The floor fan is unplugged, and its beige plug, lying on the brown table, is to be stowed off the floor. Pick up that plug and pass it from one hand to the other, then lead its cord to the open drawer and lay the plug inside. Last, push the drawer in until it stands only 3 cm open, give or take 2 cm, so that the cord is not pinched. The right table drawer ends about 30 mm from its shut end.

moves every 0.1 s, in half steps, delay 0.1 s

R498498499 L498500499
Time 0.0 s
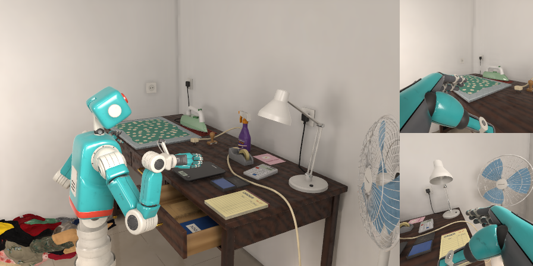C516 R492608553523538589597482483063t510492581i514569582m503570583r492570580l481569568e453649521 L403632694577541549531543416064t510508581i514431582m503430583r492430580l481431568e354657627

E504490
E515465
E528433
E538409
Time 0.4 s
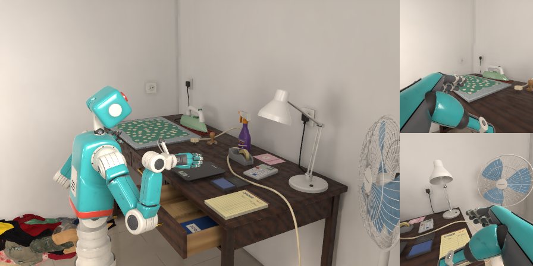C516 R492607553523538589597482483063t510492581i514569582m503570583r492570580l481569568e453649521 L403632694577541549531543416064t510508581i514431582m503430583r492430580l481431568e354657627

E541402
E535416
E522446
hold
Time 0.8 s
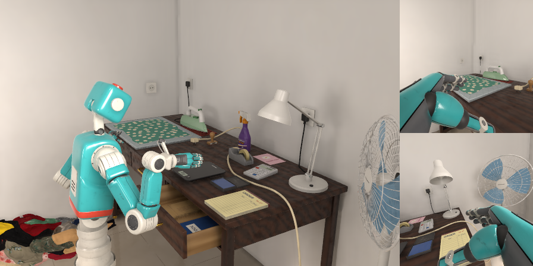C516 R492607553523538589597482483063t510492581i514569582m503570583r492570580l481569568e453649521 L403632694577541549531543416064t510508581i514431582m503430583r492430580l481431568e354657627

hold
hold
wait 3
R497500500
R497498503504498501500
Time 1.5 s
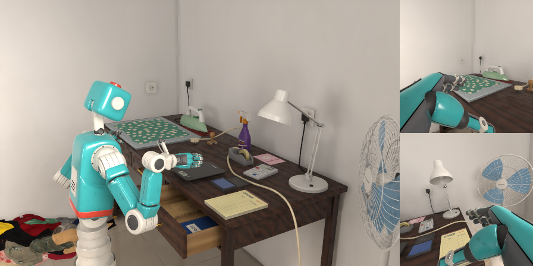C516 R492607553523538589597482483063t510492581i514569582m503570583r492570580l481569568e453649521 L403632694577541549531543416064t510508581i514431582m503430583r492430580l481431568e354657627

R498490514515490504500
R498480527531478510500
R497470541548468517500e514502517
R495456550563458527500e520500522
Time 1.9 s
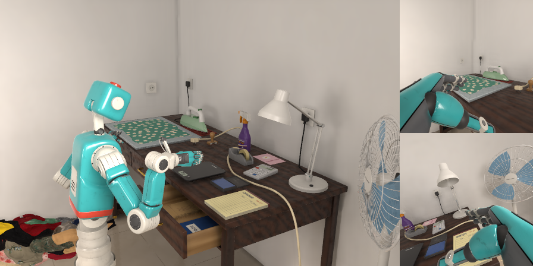C516 R491604557511524596599490491063t510492581i514569582m503570583r492570580l481569568e454649522 L403632694577541549531543416064t510508581i514431582m503430583r492430580l481431568e354657627

R494442555576446540500e527498530
R495430553586432553500e532496537
R497420547593420570500e534492544
R508414540594410587500e537488549
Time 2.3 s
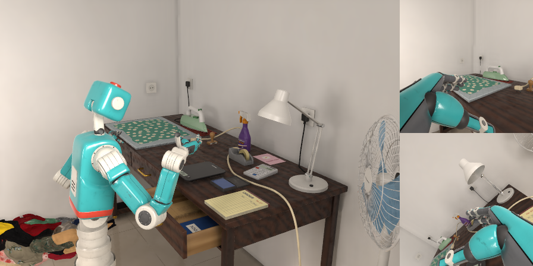C516 R490590569471464588592515537063t510492581i514569582m503570583r492570580l481569568e459649528 L403632694577541549531543416064t510508581i514431582m503430583r492430580l481431568e354657627

R526412535590398601500e539482553
R547418537583388616500e541474557
R571432549573378628500e538468560
R590454573562374638500e535460561
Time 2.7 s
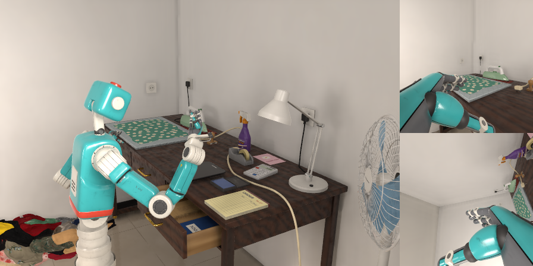C516 R498570575486403519518516597063t510492581i514569582m503570583r492570580l481569568e468645539 L403632694577541549531543416064t510508581i514431582m503430583r492430580l481431568e354657627

R599478600550376643500e532454558
R595504626540382645500e528448557
R581528643532392646500
R563550646522408646500
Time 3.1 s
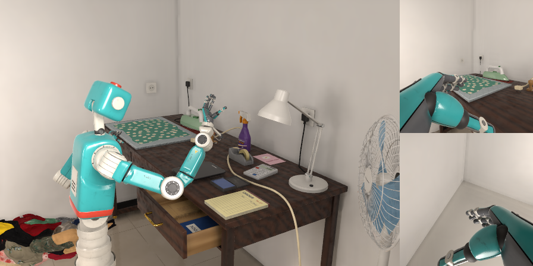C516 R521568598574434514446455571063t510492581i514569582m503570583r492570580l481569568e475635552 L403632694577541549531543416064t510508581i514431582m503430583r492430580l481431568e354657627

R545568636517430642500
R530578617512452635500
R518582591508472624500e502442535
R511576559507490610500e501444527
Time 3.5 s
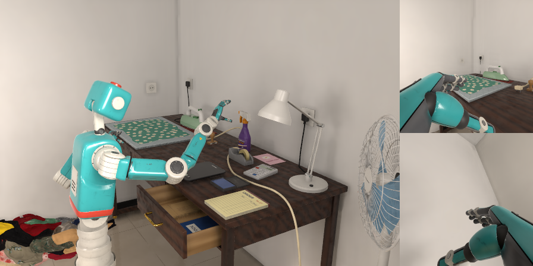C516 R531586627584519551493410544063t510492581i514569582m503570583r492570580l481569568e477623562 L403632694577541549531543415064t510508581i514431582m503430583r492430580l481431568e354657627

R507566532507506597500e498448524
R506554515507514582500e495454522
R506540499506520565500e493462518
R502528491504520548500e494472513
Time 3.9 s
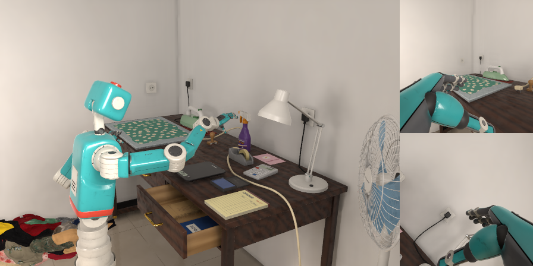C516 R532600634557565550553424537063t510492581i514569582m503570583r492570580l481569568e477612567 L403632694577541549531543415064t510508581i514431582m503430583r492430580l481431568e354657627

R501518490503516534500e494480510
R499508492502510520500e495488509
Re496494505
R498500496502502501500
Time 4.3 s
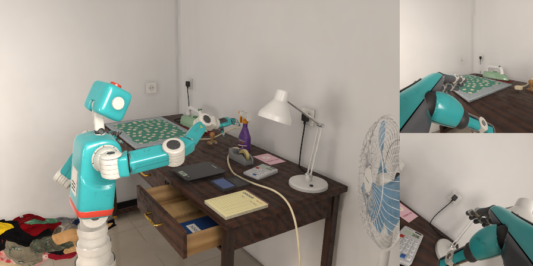C516 R533604633546576546572437530063t510492581i514569582m503570583r492570580l481569568e476608568 L403632694577541549531543415064t510508581i514431582m503430583r492430580l481431568e354657627

hold
hold
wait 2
R495498496
R495498493
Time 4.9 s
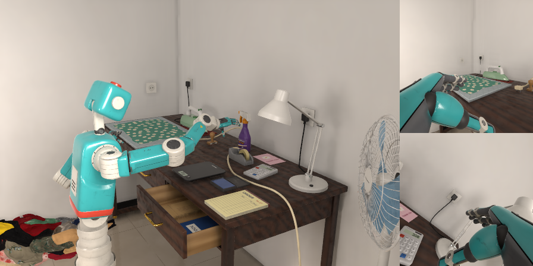C516 R533604633546575547573437529063t510492581i514569582m503570583r492570580l481569568e476607568 L403632694577541549531543415064t510508581i514431582m503430583r492430580l481431568e354657627

R495498493
hold
hold
Rt502500500i500502499m500502500r500502499l500501499
Rt516503500i501512494m500513497r499513495l497507495
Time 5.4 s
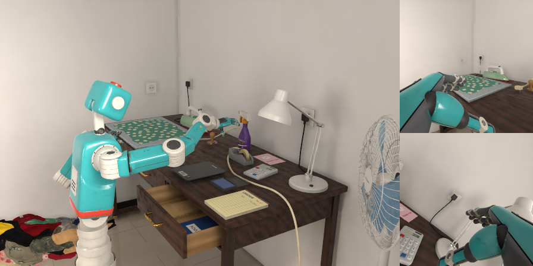C516 R533604633547575547572437529063t510492581i514570582m503570583r492570580l481569568e476608568 L403632694577541549531543415064t510508581i514431582m503430583r492430580l481431568e354657627

Rt523503498m500513497r497519490l496507495
Rt522502497m500510497r497519488l496506495
Rt519502494i501503498r498513489l496506494
Rt518502492l497505494
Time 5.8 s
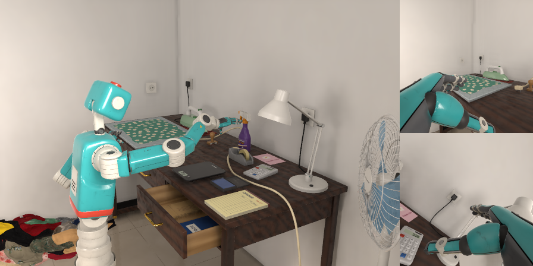C516 R533604633547575547572437529063t534495579i515581576m503583580r489591569l478575563e476608568 L403632694577541549531543415064t510508581i514431582m503430583r492430580l481431568e354657627

Rt518503491
Rt514503492l498504495
Rt513504491l499503496
Rt513505489
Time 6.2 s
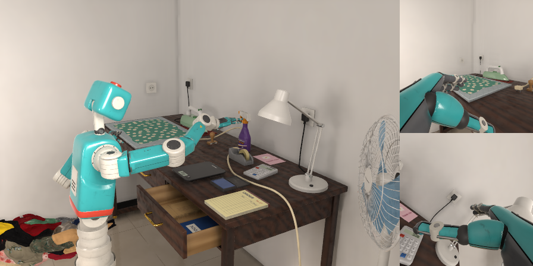C516 R533604633547575547572437529063t555498569i516582576m503584579r488595565l475579559e476608568 L403632694577541549531543415064t510508581i514431582m503430583r492430580l481431568e354657627

Rt512505489
Rt510505488
Rt510506486
Rt509507484
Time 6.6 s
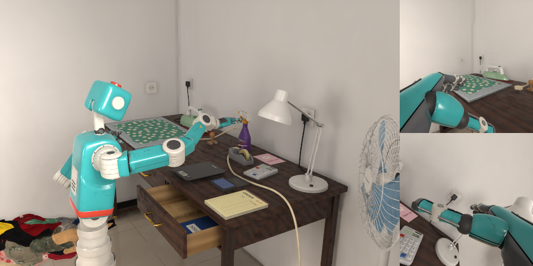C516 R533604633547575547572437529063t570504554i516582576m503584579r488595565l475580558e476608568 L403632694577541549531543415064t510508581i514431582m503430583r492430580l481431568e354657627

R498506496t507507486e501512506 L498504499e509512505
R498516496t504504491e501530508 L498514499e516528503
R497530497e502544510 L500526497e519540503
R498540499e504554508 L500538497e518548500
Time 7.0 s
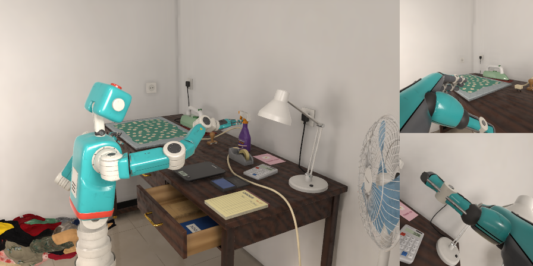C516 R533607633546575547573438529061t579512538i516582576m503584579r488595565l475581557e476611568 L403634694577541549531543416064t510508581i514431582m503430583r492430580l481431568e355659627

R498548499e505562509 L498548499e518552497
R498552496e505566507 L498552499e525558495
R498550496e505562507 L498550499e535562495
R498544496e505556507 L498544499e537560499
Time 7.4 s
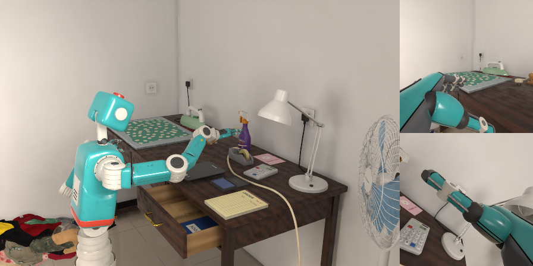C516 R533618633546575547573438529061t579512538i516582576m503584579r488595565l475581557e478624569 L403645694577541549531543415064t510508581i514431582m503430583r492430580l481431568e359670625

R497542497499500502500e505552507 L498544499499500502500e529554503
R497542497e505552507 L500546500e517548504
R497540497e505552507 L502544501497500503500e508544506
R497540497e505552507 L503546500499500504500e505540507
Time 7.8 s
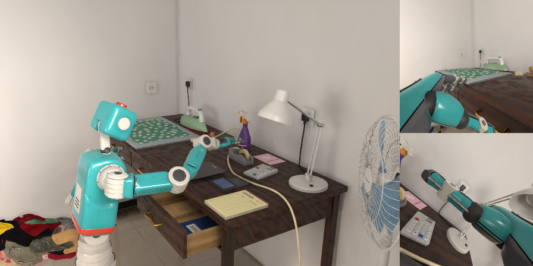C516 R533627633546576546573438529061t579512538i516582576m503584579r488595565l475581557e479635570 L403655694576542549531543415064t510508581i514431582m503430583r492430580l481431568e364682624

R498540496e505552507 L503548500499500504500e505542504
R498542496e505554507 L503548500e505542504
R498542499e505552507 L502548501497500503500e503542505
R498538499e504552508 L502546501497500503500e502542507
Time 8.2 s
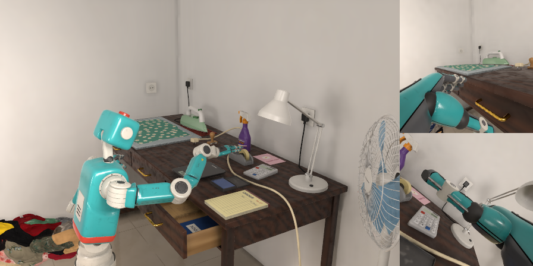C516 R533637633546576546573438529061t579512538i516582576m503584579r488595565l475581557e480647571 L404666695575545548530543415064t510508581i514431582m503430583r492430580l481431568e365691625

R497538497e504552508 L503548500499500504500e503542505
R497542497e505556507 L504550501499500504500e505542504
R498540496e504554508 L504550501497500503500e503542505
R498538496e504554511 L503548500497500503500e503542505
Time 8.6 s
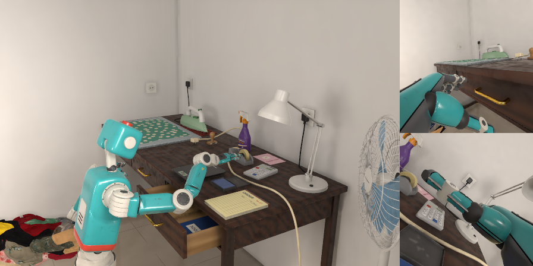C516 R533645633546576546573438529061t579512538i516582576m503584579r488595565l475581557e481658572 L405677696574548548529542414064t510508581i514431582m503430583r492430580l481431568e365699625

R497532497501500498500e504552511 L501542498499500504500e502540510
R497522497e503542513 L500530500e503534513
R498496496 L500502497500500500500e504500501
hold
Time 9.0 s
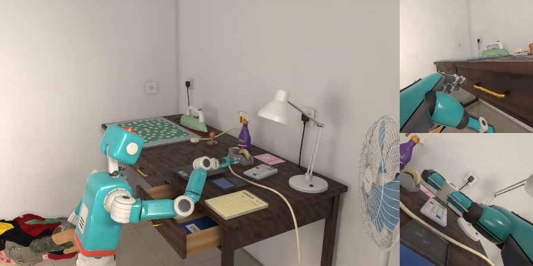C516 R533649633546576546573438529061t579512538i516582576m503584579r488595565l475581557e482665573 L405680696573549548528542414064t510508581i514431582m503430583r492430580l481431568e365705626

hold
L498500499
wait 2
Re505488491
R498500499e511474478
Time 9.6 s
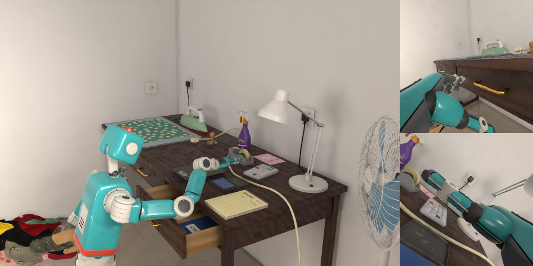C516 R533649632547575546572437529061t579512538i516582576m503584579r488595565l475581557e482666573 L406682696573549547528542413064t510508581i514431582m503430583r492430580l481431568e365705625

Re512464473
Re508466475
Re505464478
Re503466481
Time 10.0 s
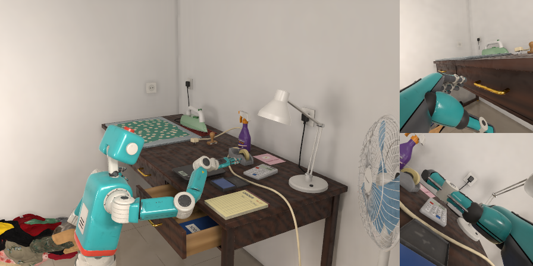C516 R533649633547575546572437529061t579512538i516582576m503584579r488595565l475581557e484659567 L406682696573549547528542413064t510508581i514431582m503430583r492430580l481431568e365705625

Re502464488
R498500499e499460489
Re498460493
R498500496
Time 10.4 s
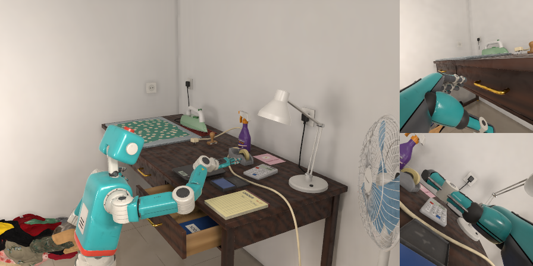C516 R533649633546575546573438529061t579512538i516582576m503584579r488595565l475581557e485651563 L406682696573549547528542413064t510508581i514431582m503430583r492430580l481431568e365705625

hold
hold
hold
R515512497503502505500
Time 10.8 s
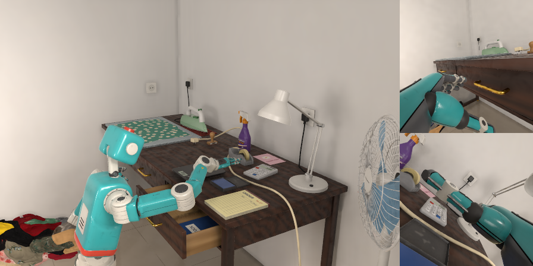C516 R533649633546575546573438529061t579512538i516582576m503584579r488595565l475581557e484649562 L406682696573549547528542413064t510508581i514431582m503430583r492430580l481431568e365705625

R532526496505504509500
R539534496507506511500
R539532496507506511500
R538532495507506511500
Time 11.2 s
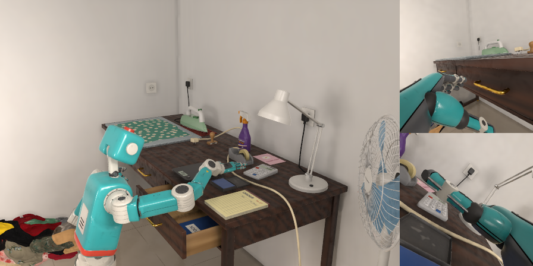C516 R540655632543577548578442524061t579512538i516582576m503584579r488595565l475581557e484651565 L406682696573549547528542413064t510508581i514431582m503430583r492430580l481431568e365705625

R538532495507504514500
R539532496507504514500
R535530495507506511500
R521518494
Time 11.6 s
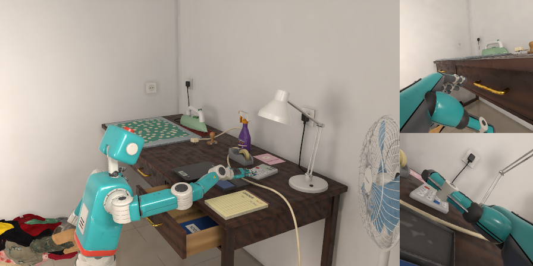C516 R549662632537578550584448519061t579512538i516582576m503584579r488595565l475581557e483653573 L406682696573549547528542413064t510508581i514431582m503430583r492430580l481431568e365705625

hold
R495500493
hold
hold
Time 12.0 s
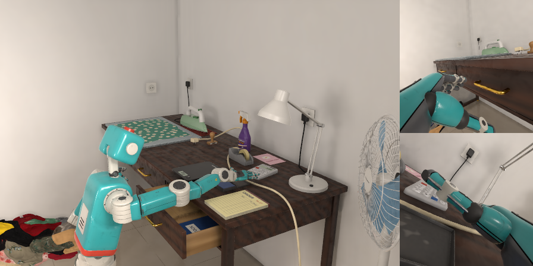C516 R551663632537578551584449517061t579512538i516582576m503584579r488595565l475581557e480653579 L406682696573549547528542413064t510508581i514431582m503430583r492430580l481431568e365705625

hold
R494498495 L498504499e512510505
L498510499e519520503
Re503508500 L498516499e519524503
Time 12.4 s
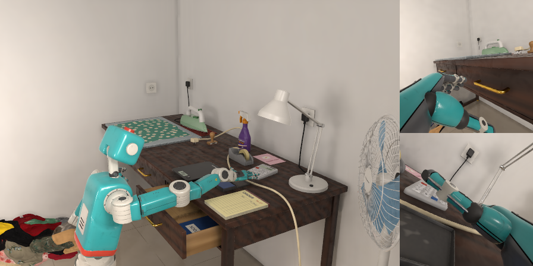C516 R551663632537578550584449517061t579512538i516582576m503584579r488595565l475581557e480653578 L406683696573549547528542413064t510508581i514431582m503430583r492430580l481431568e365706625

R495498496e502510501 L498516499e516524503
R495500496e502510501 L498512499e515522504
Le512514505
hold
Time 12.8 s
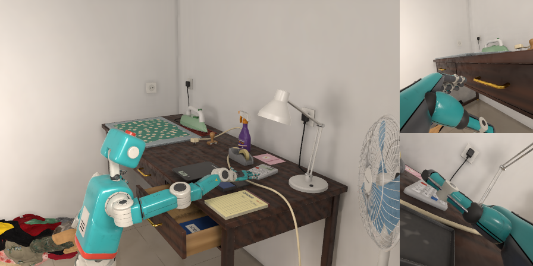C516 R551664632537578550584449517061t579512538i516582576m503584579r488595565l475581557e481655578 L406686696573549547528542413064t510508581i514431582m503430583r492430580l481431568e368710625

hold
hold
R494500495
R494498495 L500504497
Re503512500 L500512497e509516502
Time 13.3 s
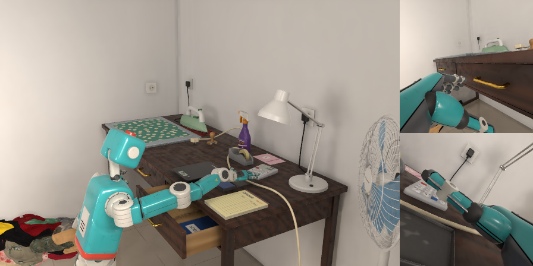C516 R551663632537578550584449517061t579512538i516582576m503584579r488595565l475581557e481655578 L406686696573549547528542413064t510508581i514431582m503430583r492430580l481431568e369711625

Re503514500 L498518499e509526505
R495502496e503514500 L498516499e508524506
L497508497e506514505
Le505506504
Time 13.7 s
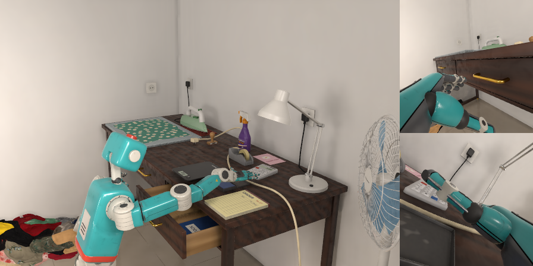C516 R551664632537578550584449517061t579512538i516582576m503584579r488595565l475581557e482657578 L406690696573550547528542413064t510508581i514431582m503430583r492430580l481431568e370715625

hold
hold
hold
R501512493498500496500
R508522491497500495500
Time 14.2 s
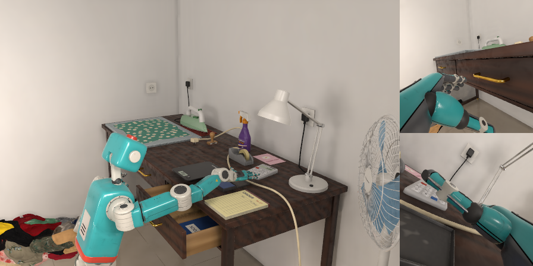C516 R551663632537578550584449517061t579512538i516582576m503584579r488595565l475581557e482657578 L406690696573549547528542413064t510508581i514431582m503430583r492430580l481431568e370715625

R509528489497502495500
R507530488497502495500
R505526488495500496500e492510519 L498498499
R502522488497500497500
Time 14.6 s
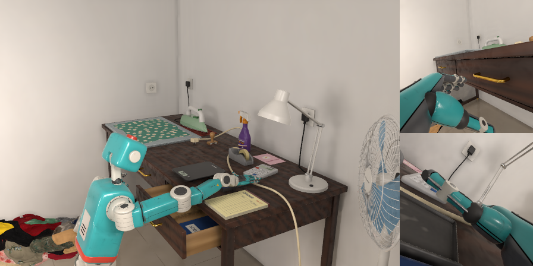C516 R554669631540578548582446518061t579512538i516582576m503584579r488595565l475581557e481660580 L406690696573549547528542413064t510508581i514431582m503430583r492430580l481431568e370715625

R496516492497502500500
R495510493
R494506495499500502500
R492506494
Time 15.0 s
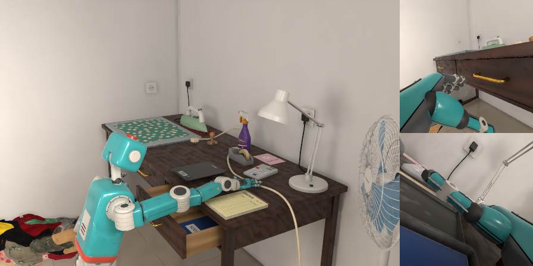C516 R555673630541579546582446519061t579512538i516582576m503584579r488595565l475581557e480661582 L406690696573549547528542413064t510508581i514431582m503430583r492430580l481431568e370715625

hold
hold
R491500492495498503500
R486498488486498507500
